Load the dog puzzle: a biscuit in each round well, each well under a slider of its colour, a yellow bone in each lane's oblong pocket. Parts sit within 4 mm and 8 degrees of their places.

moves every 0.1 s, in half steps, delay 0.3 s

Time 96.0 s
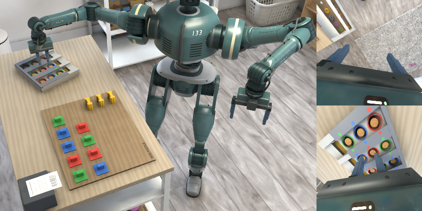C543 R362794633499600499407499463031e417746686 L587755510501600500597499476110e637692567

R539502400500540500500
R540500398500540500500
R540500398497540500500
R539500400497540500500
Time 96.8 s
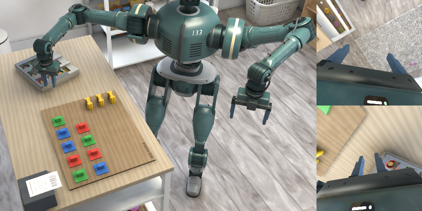C543 R379794591500600500402500520031e403737663 L587755510501600500597499476110e637692566

R541500401497540500500
R539500400499540501500e495468403
R540500398500538500500e502466398
R540500398500538500500
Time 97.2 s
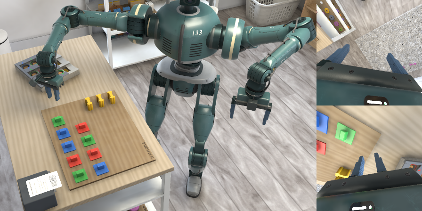C543 R388794569500600500412500547031e399731644 L587755510501600500597499476110e637692566

R538502401499538501500
R537504408499540501500
R533508418499540499500
R525512441499538499500
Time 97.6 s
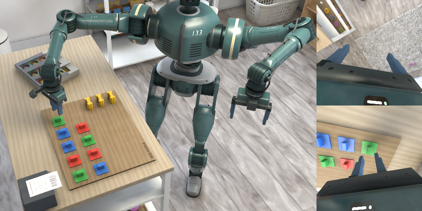C543 R397794548500600501429499570031e401725622 L587755510501600500597499476110e637692567

R513512466499536501500
R505508486499522501500
R501504496500508500500
hold
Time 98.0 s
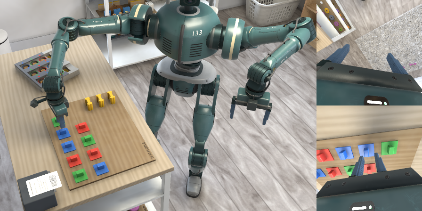C543 R403797535500600500452500588031e405725608 L587755510501600500597499476110e637692566

hold
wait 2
R500498500
hold
hold
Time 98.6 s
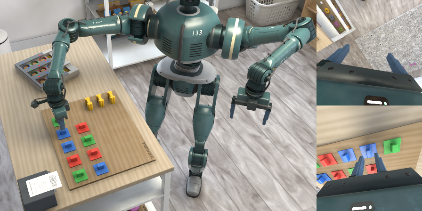C543 R403797534500600500455500589031e405725607 L587755510501600500597499476110e637692566

hold
R501516501497502500500
R501534501
R500542500
R499538499500502500479
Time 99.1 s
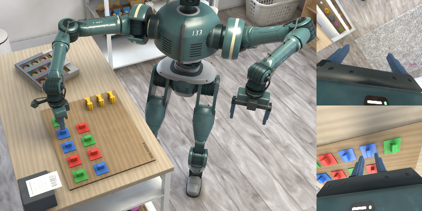C543 R403797534500600500455500589031e405726608 L587755510501600500597499476110e637692566

R500524500
R501510501
hold
hold
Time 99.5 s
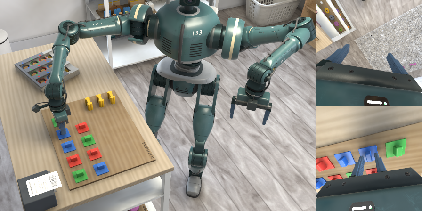C543 R403805534500600499456501590024e405729607 L587755510501600500597499476110e637692567

hold
R500500500500500500494
R500500500500500500504
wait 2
R500480500e500486503
R497456506500498500500e498474511
R491438527500496500500e488472536
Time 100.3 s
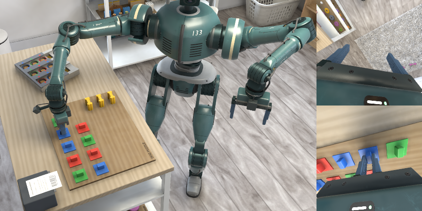C543 R403806534500600499457501590015e405729607 L587755510501600500597499476110e637692566

R483438556501496501500e479482563
R476452581501494501500
R471474596503494500500
R469492603503494500500
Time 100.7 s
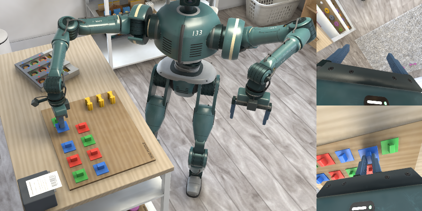C543 R401794540499600499455500589015e403724614 L587755510501600500597499476110e637692566

R471498604503494500500
R469498603503494500500
R468500604503494500500
R469500603501494501500
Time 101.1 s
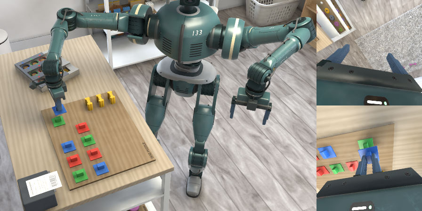C543 R395791561499600500450500587015e399727636 L587755510501600500597499476110e637692566

R471500604501494501500
R471500604504494501500e527546588
R469500603504494501500e532548582
R469500603503494500500e538548577
